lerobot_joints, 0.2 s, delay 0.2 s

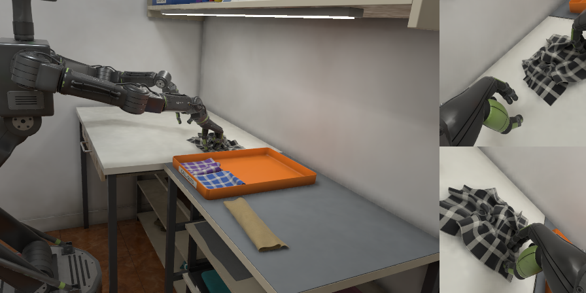R joints 75 9 -83 37 58 -46 29, 717 -100 816, 2 -1 -100, 99 14 2, 24, tips 15 26 125, 24 66 125, 6 65 126, -10 40 66, -21 40 60. L joints 70 21 -68 66 42 -67 44, 674 129 876, 2 1 -100, -100 1 -2, 30, tips 15 -24 125, 23 -69 126, 6 -70 126, -10 -40 66, -22 -39 60. Torso joints 386. Base. Camera 68 -1512 1318, 42 86 -30, 91 -42 7
{"right_j1.pos": 74.5, "right_j2.pos": 8.7, "right_j3.pos": -82.5, "right_j4.pos": 37.1, "right_j5.pos": 58.2, "right_j6.pos": -46.1, "right_j7.pos": 28.7, "right_grip.pos": 25, "right_thumb_x.pos": 14.5, "right_thumb_y.pos": 26.2, "right_thumb_z.pos": 124.6, "right_index_x.pos": 23.6, "right_index_y.pos": 65.5, "right_index_z.pos": 125.4, "right_middle_x.pos": 6.4, "right_middle_y.pos": 64.8, "right_middle_z.pos": 125.6, "right_ring_x.pos": -10.1, "right_ring_y.pos": 40.2, "right_ring_z.pos": 66.5, "right_little_x.pos": -21.1, "right_little_y.pos": 39.6, "right_little_z.pos": 59.5, "left_j1.pos": 70.5, "left_j2.pos": 21.2, "left_j3.pos": -67.7, "left_j4.pos": 66.0, "left_j5.pos": 41.6, "left_j6.pos": -66.8, "left_j7.pos": 43.6, "left_grip.pos": 31, "left_thumb_x.pos": 15.3, "left_thumb_y.pos": -24.4, "left_thumb_z.pos": 124.6, "left_index_x.pos": 23.5, "left_index_y.pos": -69.2, "left_index_z.pos": 125.5, "left_middle_x.pos": 6.4, "left_middle_y.pos": -69.6, "left_middle_z.pos": 125.7, "left_ring_x.pos": -10.0, "left_ring_y.pos": -40.2, "left_ring_z.pos": 66.1, "left_little_x.pos": -21.6, "left_little_y.pos": -39.4, "left_little_z.pos": 59.6, "t1.pos": 386.1, "forward.pos": 0.0, "left.pos": 0.0, "turn_left.pos": 0.0}

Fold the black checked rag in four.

{"right_j1.pos": 74.4, "right_j2.pos": 8.7, "right_j3.pos": -82.6, "right_j4.pos": 37.0, "right_j5.pos": 58.1, "right_j6.pos": -45.8, "right_j7.pos": 28.8, "right_grip.pos": 9, "right_thumb_x.pos": 15.4, "right_thumb_y.pos": 34.0, "right_thumb_z.pos": 124.6, "right_index_x.pos": 23.7, "right_index_y.pos": 57.4, "right_index_z.pos": 125.5, "right_middle_x.pos": 6.4, "right_middle_y.pos": 55.1, "right_middle_z.pos": 125.6, "right_ring_x.pos": -10.1, "right_ring_y.pos": 40.2, "right_ring_z.pos": 66.4, "right_little_x.pos": -20.9, "right_little_y.pos": 39.6, "right_little_z.pos": 59.7, "left_j1.pos": 70.5, "left_j2.pos": 21.2, "left_j3.pos": -67.7, "left_j4.pos": 65.9, "left_j5.pos": 41.6, "left_j6.pos": -66.8, "left_j7.pos": 43.5, "left_grip.pos": 32, "left_thumb_x.pos": 15.4, "left_thumb_y.pos": -24.1, "left_thumb_z.pos": 124.6, "left_index_x.pos": 23.5, "left_index_y.pos": -69.6, "left_index_z.pos": 125.6, "left_middle_x.pos": 6.3, "left_middle_y.pos": -69.8, "left_middle_z.pos": 125.8, "left_ring_x.pos": -10.0, "left_ring_y.pos": -40.2, "left_ring_z.pos": 66.2, "left_little_x.pos": -21.3, "left_little_y.pos": -39.4, "left_little_z.pos": 59.6, "t1.pos": 386.0, "forward.pos": 0.0, "left.pos": -0.1, "turn_left.pos": 0.0}
